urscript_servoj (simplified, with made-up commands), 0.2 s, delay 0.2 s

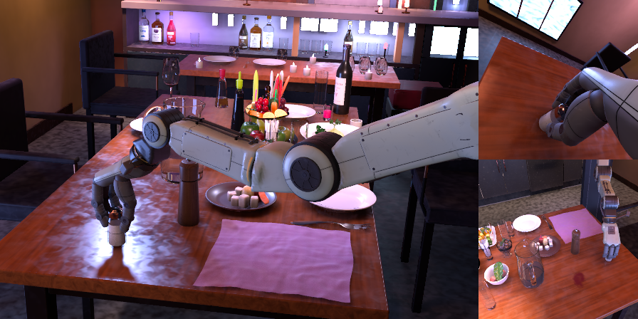R joints -9 54 42 1 -59 -2, 884 145 56, 0 0 -100, 98 18 0, 29, tips 20 31 148, 27 79 150, 5 78 150, -16 73 145. Torso joints 533. Camera -129 836 639, 65 -68 -34, -72 -70 4
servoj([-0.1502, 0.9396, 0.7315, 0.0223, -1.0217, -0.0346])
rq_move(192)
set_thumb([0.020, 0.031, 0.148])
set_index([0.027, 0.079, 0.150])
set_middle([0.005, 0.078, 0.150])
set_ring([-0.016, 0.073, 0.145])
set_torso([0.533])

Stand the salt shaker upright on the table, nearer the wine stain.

servoj([-0.1499, 0.9384, 0.7333, 0.0223, -1.0209, -0.0344])
rq_move(206)
set_thumb([0.020, 0.033, 0.148])
set_index([0.027, 0.078, 0.150])
set_middle([0.005, 0.077, 0.149])
set_ring([-0.016, 0.074, 0.146])
